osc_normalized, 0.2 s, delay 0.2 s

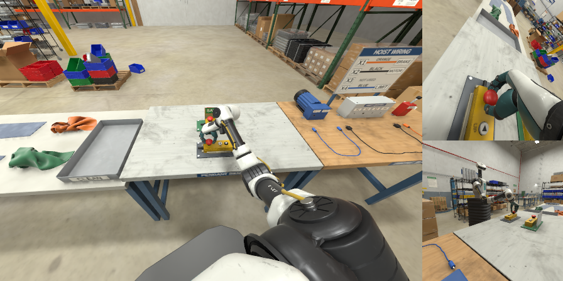R 554 -314 75, -1 -1 -100, 68 74 -1, 33, tips 14 21 124, 24 68 126, 7 70 126, -10 41 57, -22 41 52. Base. Head -30 45. Camera 65 -46 648, 61 -35 -71, -50 -87 0

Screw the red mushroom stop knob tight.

[0.002, 0.000, 0.000, -0.003, 0.008, -0.620, 0.61, 0.000, 0.000, 0.000, 0.000, 0.000, 0.000, 0.000, 0.000, 0.000, -0.002, 0.007, -0.006, 0.000, 0.000, 0.000, 0.000, 0.000, 0.000, 0.000, 0.000]
